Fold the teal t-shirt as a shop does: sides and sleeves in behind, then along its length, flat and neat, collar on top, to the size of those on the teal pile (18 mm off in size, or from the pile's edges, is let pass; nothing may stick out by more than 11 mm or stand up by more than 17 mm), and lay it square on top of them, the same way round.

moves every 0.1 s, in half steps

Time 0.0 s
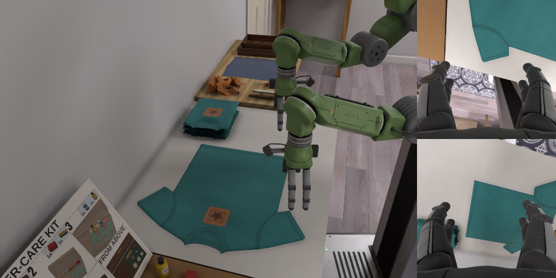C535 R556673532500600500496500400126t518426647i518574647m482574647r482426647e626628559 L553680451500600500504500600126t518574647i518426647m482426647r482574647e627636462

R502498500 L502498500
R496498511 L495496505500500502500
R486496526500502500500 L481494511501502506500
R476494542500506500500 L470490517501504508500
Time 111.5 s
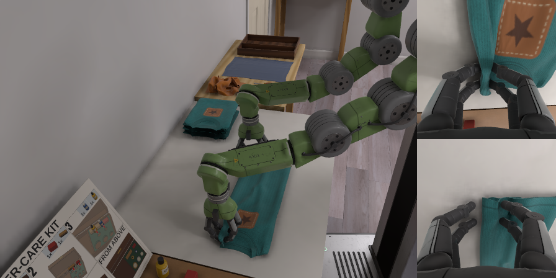C535 R533726547508600498595492471043t518474647i518533647m482532647r482474646e604653558 L504726451508600498595491471005t519511645i518490644m482489645r482508645e572642458

Rt500505500i500494499 Lt500471482i500539471m500541471r500460470
Rt500505500i500495500m500494500r500505500 Lt500471481i500540470m500541470r500460469
Rt500505500i500495500m500494500r500504500 Lm500541470r500460469
Rt500505500i500495500m500494500r500504500
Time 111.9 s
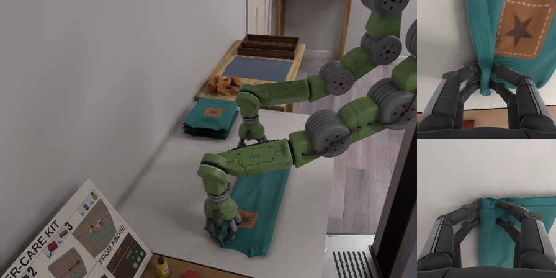C535 R533726547508600498595492471030t518481647i518528647m482526647r482479646e604653558 L504726451508600498595491471003t519510644i518491644m482489644r482508644e572642458

Rt500505500i500495500m500494500r500504500 Lt500472482
Rt500505500i500495500m500494500r500504500
Rt500505500i500495500m500494500r500504500
Rt500505500i500495500m500494500r500504500
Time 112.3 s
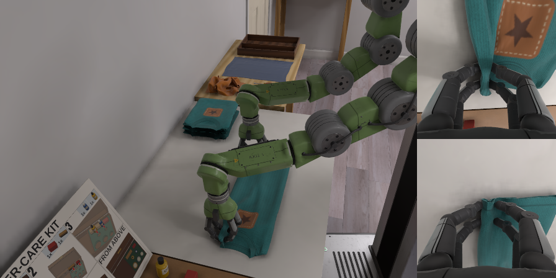C535 R533726547508600498595492471019t518487647i518522646m482520647r482483646e604653558 L504726451508600498595491471003t519510644i518491644m482489644r482508644e572642458

Rt500505500i500495500m500494500r500504500
Rt500505500i500495500m500494499r500505500
Rt500505500i500496500m500494499r500505500
Rt500505500i500496500m500494500r500505500
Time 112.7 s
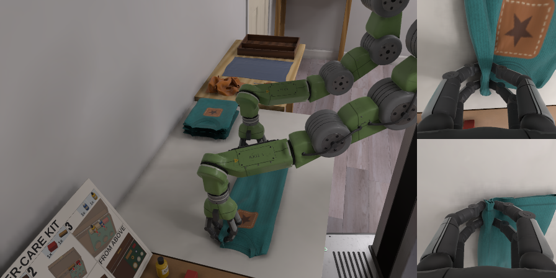C535 R533726547508600498595492471010t518492647i518518646m482516647r482487647e604653558 L504726451508600498595491471003t519510644i518491644m482489644r482508644e572642458

Rt500505500i500495500r500505500
Rt500506500m500495500r500505500
Rt500506500i500495500m500493500r500506500
Rt500505499i500494499m500493499r500506499
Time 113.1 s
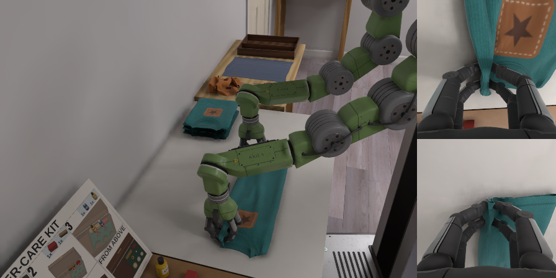C535 R533726547508600498595492471005t518496648i518517647m482513648r482490648e604653558 L504726451508600498595491471003t519510644i518491644m482489644r482508644e572642458

Ri500496499m500498499r500507499
Rt500503498i500498499r500508499
hold
Rt500504499i500496499m500496499r500504498
Rt500517491i500476490m500476489r500523487
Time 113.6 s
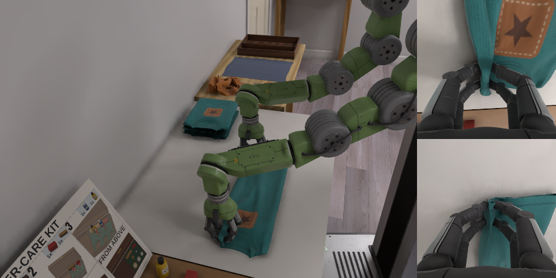C535 R533726547508600498595492471005t518497648i518518647m482514647r482493648e604653558 L504726451508600498595491471003t519510644i518491644m482489644r482508644e572642458

Rt500528481i500460476m500459474r500538471
Rt500534473i500451465m500452463r500545460
Ri500452466m500453464r500545461
Rt500533475m500453465
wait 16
R502500500 L502496502
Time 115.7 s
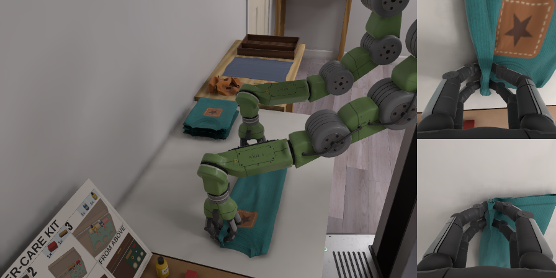C535 R533726547508600498595492471001t518499647i518517646m482513646r482495647e604653558 L504726451508600498595491471003t519510644i518491644m482489644r482508644e572642458

R504496499 L504492501
R506492501500500502500 L506488499500500502500
R506488501 L506484499
R508484499500500502500 L510482498500500502500
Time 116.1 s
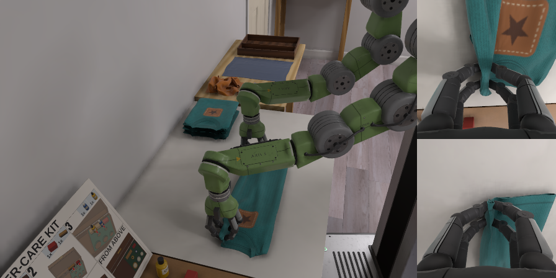C535 R534724547507600498595493471001t518499647i518517646m482513646r482495647e606653558 L505724451507600498596492471003t519510644i518491644m482489644r482508644e575642458

R510482498 L510480497
R512480498500500502500 L514480496500500502500
R514480498500500502500 L514478498
R517478495500500502500 L519476495500500502500
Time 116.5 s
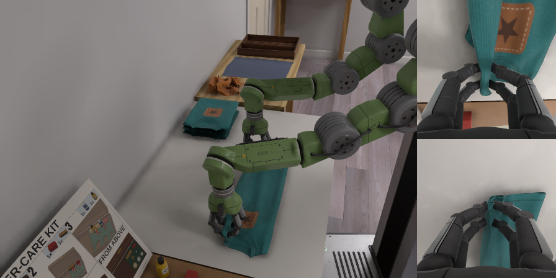C535 R536720547506600498596494471001t518499647i518517646m482513646r482495647e609652558 L507719450506600498596494471003t519510644i518491644m482489644r482508644e579643458

R523478494500500502500 L523474492500500502500
R525476494501500504500 L529474492500500502500
R527474494 L531472491501500504500
R531474493502500502500 L533470491
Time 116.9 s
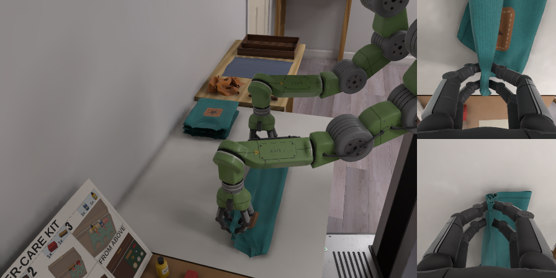C535 R542714545503600499596497471001t518499647i518517646m482512646r482495647e615652559 L513714448503600499596497471003t519510644i518490644m482489644r482508644e587645458

R531474491502500502500 L535470491502500502500
R531474491500500502500 L533470491502500502500
R529472494500500502500 L531470491500500502500
R525472494500500502500 L527470492500500502500
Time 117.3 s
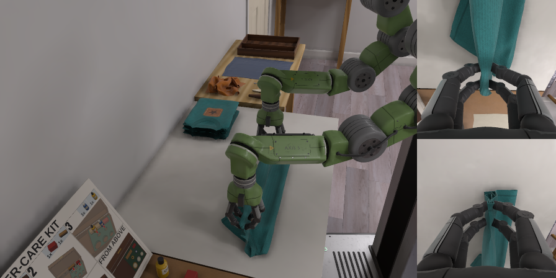C535 R548708543501600500596499471001t518499647i518517646m482512646r482495647e622651559 L520707446501600499596499471003t519510644i518490644m482489644r482508644e595646458

R521472495500500502500 L523470492
R517474495500500502500 L519472495500500502500
R514474496 L514472498
R508474499 L512474496r500460470
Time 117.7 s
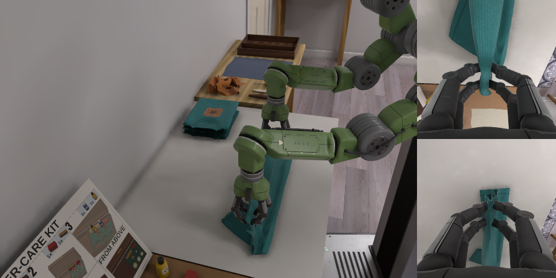C535 R551703542500600500596500471001t518499647i518517646m482512646r482495647e626650560 L523701445500600500596500471003t519510644i518490644m482489644r482508644e599645458

R506474499 L508474497
R506476499 L506476499
R506476499 L508476499
R508478501 L508478499
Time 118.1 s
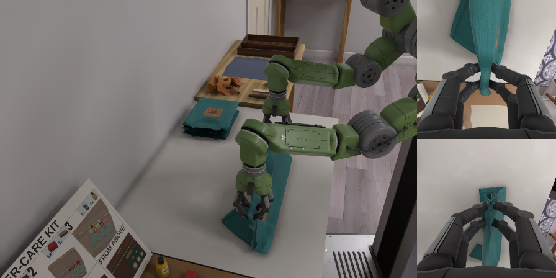C535 R552697542500600500596500471001t518499647i518517646m482512646r482495647e626647560 L525696444500600500596500471003t519510644i518490644m482489644r482508644e600643458

R506480501 L506478499
R504482499 L504480499
R502482500 L504482499
R502484500 L502484502
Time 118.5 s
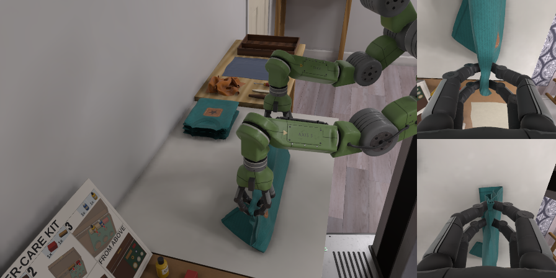C535 R552693542500600500596500471001t518499647i518517646m482512646r482495647e626646560 L525692444500600500596500471003t519510644i518490644m482489644r482508644e600641457

R502486500 L502486502
R504492501
R502496502
L502498500
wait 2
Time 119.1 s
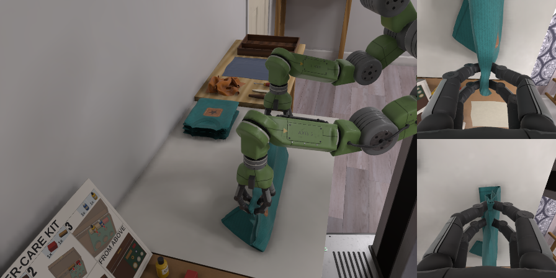C535 R552692542500600500596500471001t518499647i518517646m482512646r482495647e626645560 L525691444500600500596500471003t519510644i518490644m482489644r482508644e600641457

hold
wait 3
R494504503 L496504503
R489510506 L490510503
R487514506500500498500 L486514504
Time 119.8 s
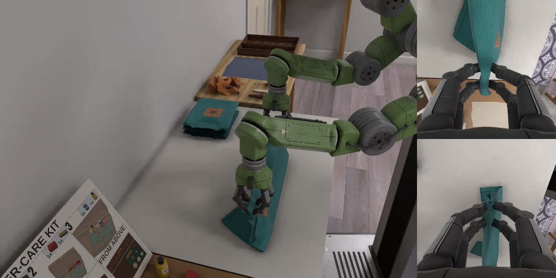C535 R551693542500600500596500471001t518499647i518517646m482512646r482495647e625645559 L524692444500600500596500471003t519510644i518490644m482489644r482508644e599641457

R487516506499502496500 L487516506500500498500
R487516506 L487516506
R487516506500500498500 L485516506
R485518506499500496500 L485518506500500500500
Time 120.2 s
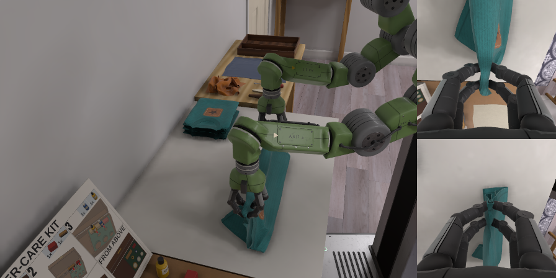C535 R547697543503600500596497471001t518499647i518517646m482512646r482495647e621646559 L520696445502600500596498471003t519510644i518490644m482489644r482508644e595641457

R485518506497500496500 L485518506500500498500
R485518506498500498500 L485518506
R483518507500500498500 L485518506
R483518507500500498500 L485518506500500500500
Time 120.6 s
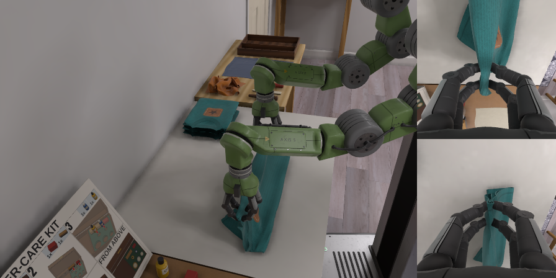C535 R544702545506600499595494471001t518499647i518517646m482512646r482495647e616647558 L517701447503600500596497471003t519510644i518490644m482489644r482508644e591642457

R485516506498500498500 L484516504
R487514506500500498500 L486516504500500498500
R489514506499500496500 L487514506
R488514504 L487514506
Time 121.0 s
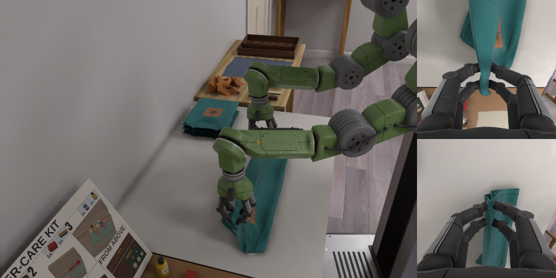C535 R540705546509600498595491471001t518499647i518517646m482512646r482495647e611648558 L513705448505600500596495471003t519510644i518491644m482489644r482508644e587641457

R488512504 L490512503498500500500
R494506503500500500500 L496506503
hold
R502498502
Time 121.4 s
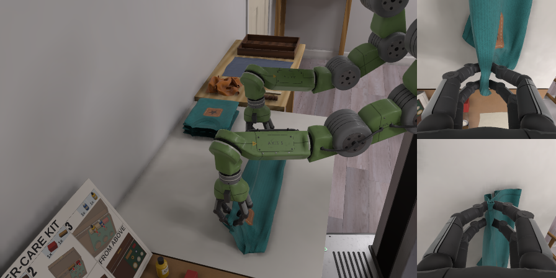C535 R538707546510600498595490471001t518499646i518517646m482512646r482495647e609648558 L511706448505600499596495471003t519510644i518491644m482489644r482508644e585642458

hold
hold
hold
hold
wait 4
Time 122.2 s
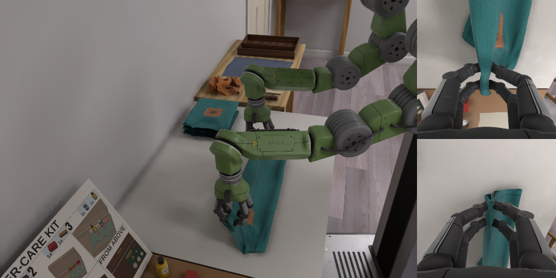C535 R538707546509600498595490471001t518499647i518517646m482512646r482495647e609648558 L511706448505600499596495471003t519510644i518491644m482489644r482508644e585642458

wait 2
R508494499 L506494499
R514488498500502502500 L512490498500502502500
R518484497501500504500 L516486496
R517482495501500504500 L517484495
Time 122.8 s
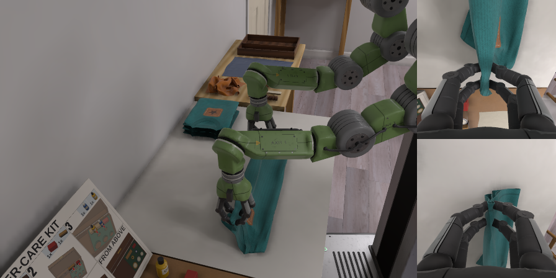C535 R540705546508600498595492471001t518499647i518517646m482512646r482495647e612648558 L513705447504600499595496471003t519510644i518490644m482489644r482508644e587642458

R517482495 L517480495500500502500
R516482496500500502500 L516480496e514504498
R514480496501500504500 L516480496502500502500e512506498
R516478496501500504500 L516478498502500502500
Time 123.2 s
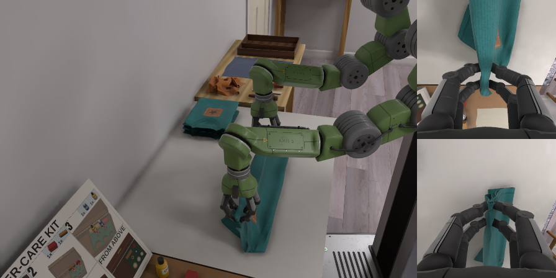C535 R543701545505600498595494471001t518499647i518517646m482512646r482495647e616647559 L516701446503600499596497471003t519510644i518490644m482489644r482508644e591643457

R516476498501500504500 L516476498500500502500
R516474498501500504500 L516474496
R516468498503500504500 L517468495500500502500
R514466496503500504500 L517464495
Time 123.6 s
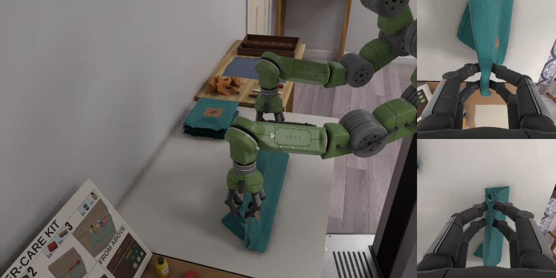C535 R546695544502600499596498471001t518499647i518517646m482512646r482495647e620646559 L519695446501600500596499471003t519510644i518490644m482489644r482508644e595642457

R510470498 L514468496500500502500
R508478499500500502500 L508476499
R504488499500500500500
R500498502 L498496502
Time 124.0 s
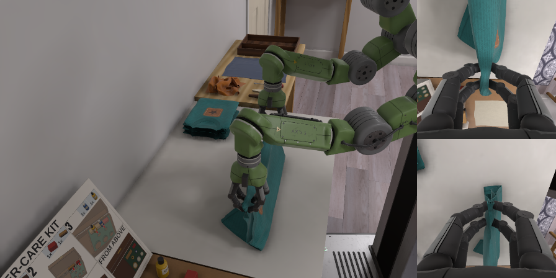C535 R548690543501600500596499471001t518499647i518517646m482512646r482495647e621644559 L521690445500600500596500471003t519510644i518490644m482489644r482508644e596640457

R496502503499500496500 L496500503500500498500
R494502503497500496500 L494502503
R490504503497500496500 L494504503500500498500
R491508505 L492506503500500498500
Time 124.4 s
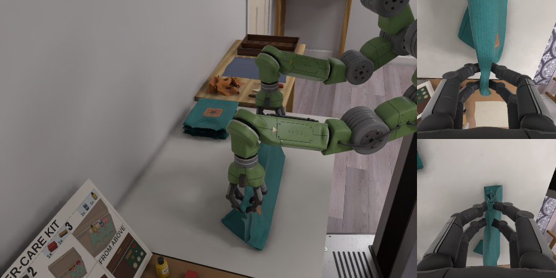C535 R546691544504600499596496471001t518499647i518517646m482512646r482495647e618644559 L520691445502600499596498471003t519510644i518490644m482489644r482508644e594640457

R489510506500500498500 L488508504
R487512506499500496500 L487512506
R483516507 L485514506500500498500
R481520507500500498500 L483520507
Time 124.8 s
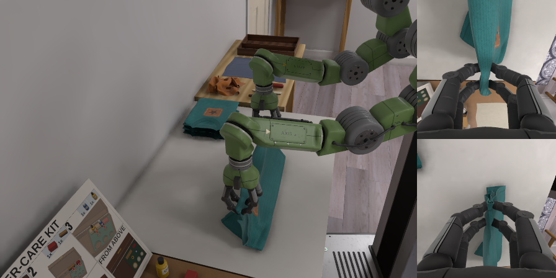C535 R543694545506600498596494471001t518499647i518517646m482512646r482495647e614644558 L516694446503600499596497471003t519510644i518490644m482489644r482508644e590639457

R479524507500500498500 L479524507
R479526507498502498500 L479526507
R479528509498502498500 L479528507498500500500
R477530510500500498500 L477530510
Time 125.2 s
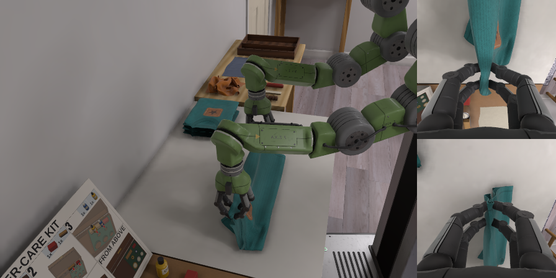C535 R537700546508600497595491471001t518499647i518517646m482512646r482495647e609646558 L511700448504600499595496471003t519510644i518490644m482489644r482508644e585640458

R477534510500500498500 L477534510500500500500
R477532508 L479532507500500500500
R486520504 L486518504
L496504503
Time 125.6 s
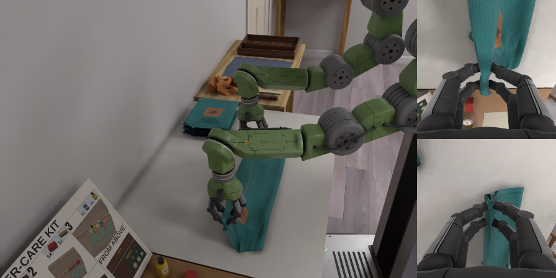C535 R532707548510599497595490471001t518499646i518517646m482512646r482495647e603647558 L506706449505600498596495471003t519510644i518491644m482489644r482508644e580640458

R504498501500500500500 L504498501
hold
hold
hold
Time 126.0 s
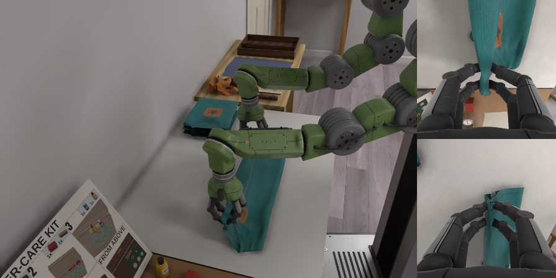C535 R533707548510599497595490471001t518499646i518517646m482512646r482495647e603647558 L507706449504600499596495471003t519510644i518490644m482489644r482508644e581640458

hold
hold
hold
R500506502 L498504502
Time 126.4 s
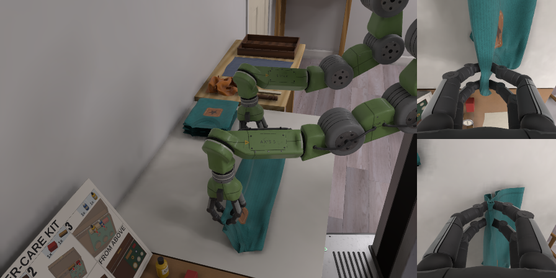C535 R533707548510599497595489471001t518499646i518517646m482512646r482495647e603647558 L506707449505600499596495471003t519510644i518490644m482489644r482508644e581640458

R496512503498500498500 L494512503
R492516503497500494500 L488516504
R489518506499500494500 L487518506500500500500
R487520506499500496500 L487518506
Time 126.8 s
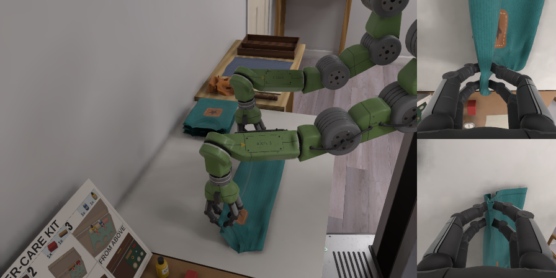C535 R531711549513599496595486471001t518499646i518517646m482512646r482495647e600647558 L504710450505600499595495471003t519510644i518490644m482489644r482508644e578640458

R486520504497500496500 L488518504
R488520504497500494500 L488516504
R487518506499500494500 L487516506
R485518506499500494500 L485518506500500500500
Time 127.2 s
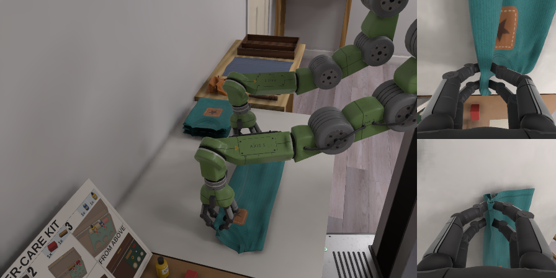C535 R528715549518598495594481471001t518499646i518517646m482513646r482495647e593647558 L501714451505600499595495471003t519510644i518490644m482489644r482508644e574639458

R483516507497500494500 L483518507
R483514507497500494500 L483516507
R485512506499500496500 L485514506
R485512506499500496500 L487512506
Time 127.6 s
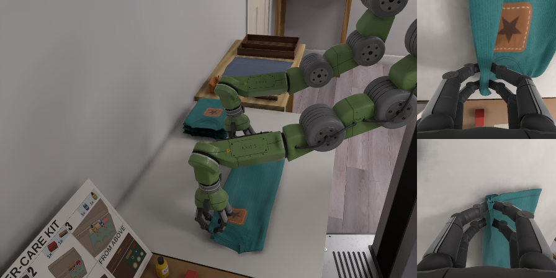C535 R523719551522597493593477472001t518499646i518517646m482513646r482495647e586645559 L496719453506600499595494471003t519510644i518491644m482489644r482508644e568637459

R485510506497500496500 L486510504
R483508507497500496500 L489510506
R483508507499500496500 L487508506
R483506507499500496500 L489506506
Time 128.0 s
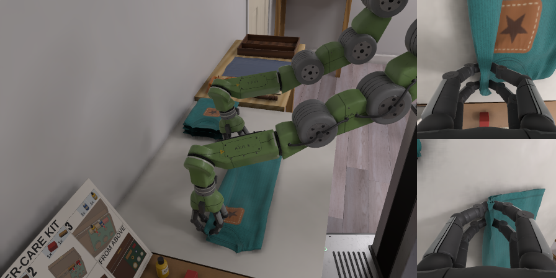C535 R519722552526596492592473472001t518499646i518517646m482513646r482495647e578642559 L493722454506600499595494471003t519510644i518491644m482489644r482508644e563634459

R485504506497500496500 L490504503
R487504506497500496500 L492504503
R490502503 L494502503
R496498503500500498500 L498500502
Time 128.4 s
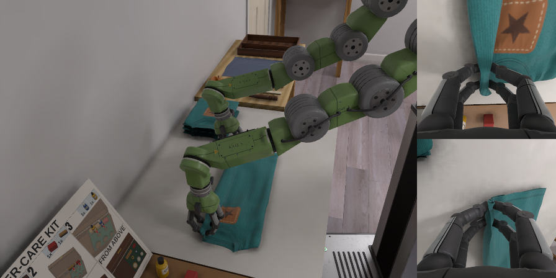C535 R516723553529595491591470473001t518500646i518517647m482513646r482495647e571638560 L490723454506600499595494471003t519510644i518491644m482489644r482508644e558629459

hold
hold
hold
hold
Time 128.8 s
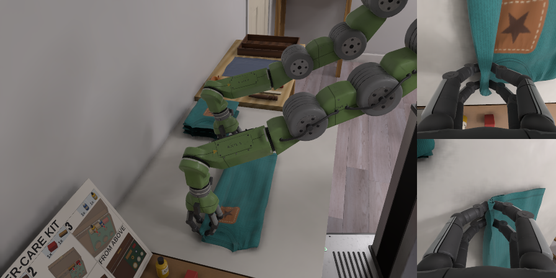C535 R516723553530595491591469473001t518500646i518517647m482513646r482495647e570637560 L490723455505600499595494471003t519510644i518491644m482489644r482508644e557629459

hold
L506494499
R504498499 L508494499
hold
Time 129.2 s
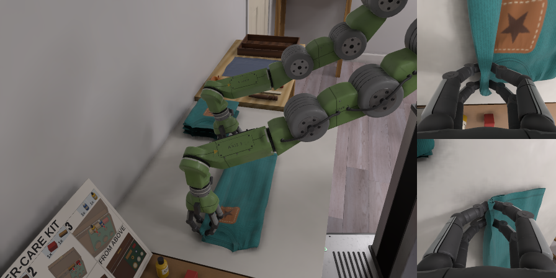C535 R516723553530595491591469473001t518500646i518517647m482513646r482495647e571637560 L490723454505600499595494471003t519510644i518491644m482489644r482508644e558630459

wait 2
R504498501
hold
Rt500529478i500455470m500457469r500541467 Lt500475485i500537474m500538474r500463474
Rt500512490i500470485m500473485r500523484 Lt500487494i500521489m500522489r500480489
Rt500491498i500492497m500496497r500497497 Lt500503501i500499500m500500499r500502500
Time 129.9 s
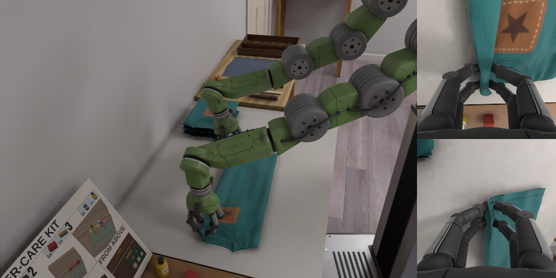C535 R516723553529595491591469473002t518499646i518517646m482513646r482495647e571637560 L490723454505600499595494471004t519510644i518490644m482489645r482508644e558630459

Rt500483500i500501500m500505500r500487500 Lt500509502i500491502m500492502r500511502
Rt500484501i500504501m500507501r500487501 Lt500510502i500489502m500490502r500512502
Rt500487501m500508501r500488501 Lt499509502i500489502m500490502r500512502
Rt500496501m500504501r500495501 Lt500503501i500496501m500496501r500505501
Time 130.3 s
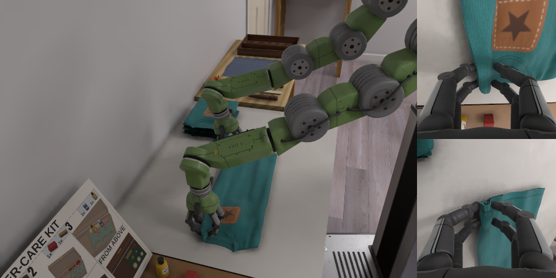C535 R516723553530595491591469473021t518480646i518517646m482517646r482482647e571637560 L490723454505600499595495471023t519520646i518481646m482481646r482519646e558630459

Rt500501500i500501500m500501500r500499500 Lt500499500m500500501r500501500
Rt500498500i500505500m500504500r500497500 Lt500502500i500498500m500498500r500502500
hold
hold
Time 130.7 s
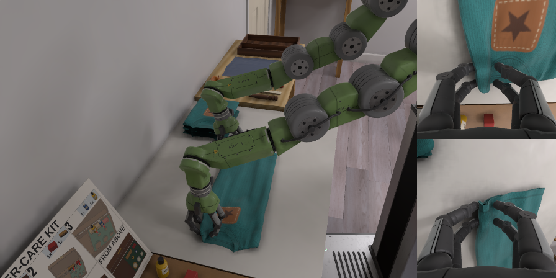C535 R516723553530595491591469473027t518478647i518521647m482521646r482478647e571637560 L490723454505600499595495471028t518522647i518478647m482479647r482522647e558630459

hold
R500496502500500502500 L502496502
R494494503503500506500 L497492505501498504500
R489492506503500508500 L493488505501498506500
